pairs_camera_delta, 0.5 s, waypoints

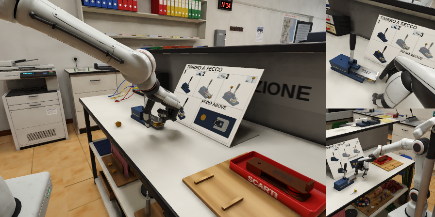R -27 53 742, -20 82 54, 80 -18 57, 33, tips 21 29 176, 22 105 178, 9 62 106, -14 57 93, -30 55 85. Base. Camera 323, -1 -96 -29

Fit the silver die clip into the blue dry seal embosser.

position x=-25 y=-10 z=+32 grip=+1 thumb thumb_x=+0 thumb_y=+0 thumb_z=+0 index index_x=+0 index_y=+0 index_z=+0 middle middle_x=+0 middle_y=+0 middle_z=+0 ring ring_x=+0 ring_y=+0 ring_z=+0 little little_x=+0 little_y=+0 little_z=+0 | base forward=+0 left=+0 turn_left=+0.0
